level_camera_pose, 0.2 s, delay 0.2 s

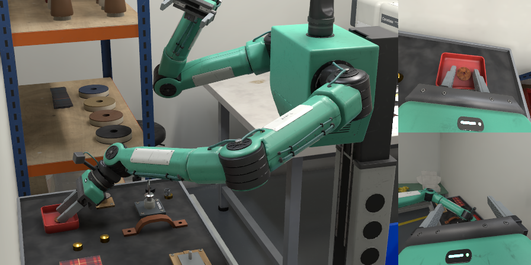R -47 340 1754, -33 11 -94, -89 -36 27, 110. L -360 795 1459, -75 64 -17, -23 -1 97, 42. Camera 817, 0 37 93, 100 1 0
R488585689467511406411464527110 L410699615425564483477499597042

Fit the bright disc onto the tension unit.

L411694616426565484477499597042
